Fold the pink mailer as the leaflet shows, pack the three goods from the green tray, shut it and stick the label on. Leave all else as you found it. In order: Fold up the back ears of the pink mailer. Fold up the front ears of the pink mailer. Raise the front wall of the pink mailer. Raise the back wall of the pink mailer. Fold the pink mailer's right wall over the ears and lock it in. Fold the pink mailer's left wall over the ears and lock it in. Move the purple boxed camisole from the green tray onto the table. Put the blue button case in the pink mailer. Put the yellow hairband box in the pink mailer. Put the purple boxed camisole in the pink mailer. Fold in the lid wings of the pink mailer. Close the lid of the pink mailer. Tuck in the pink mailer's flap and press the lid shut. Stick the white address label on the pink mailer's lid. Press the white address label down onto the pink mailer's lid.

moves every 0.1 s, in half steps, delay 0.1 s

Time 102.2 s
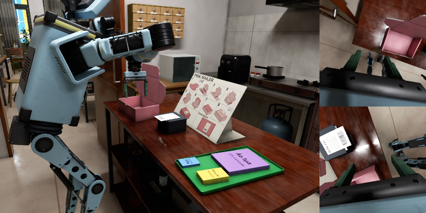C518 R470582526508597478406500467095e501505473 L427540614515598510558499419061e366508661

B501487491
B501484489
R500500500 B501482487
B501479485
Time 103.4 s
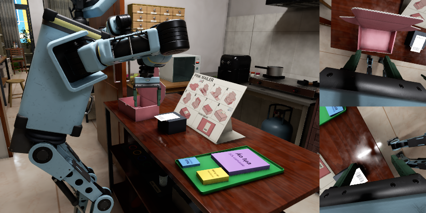C518 R488582484504597477402500483095e509505426 L460540578516598507544499410061e407508633

B502461473
B502461473
B501461472
B501460471
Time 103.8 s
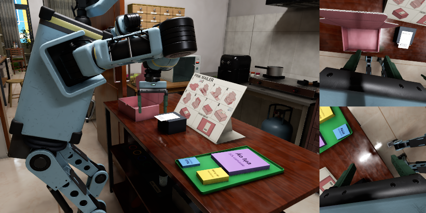C518 R494582461502597477400500491095e511505402 L474540557516598506537499407061e426508617

B501460471
B502460472
B502461472
B502462473
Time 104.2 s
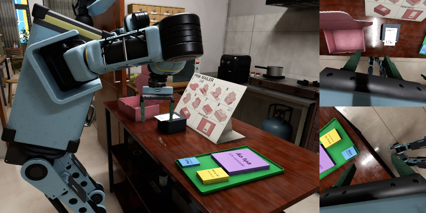C518 R499582437500597477400500499095e510505377 L487540534517598504529499404061e444508598

B501464474
B501465475
B501466475
B501468477
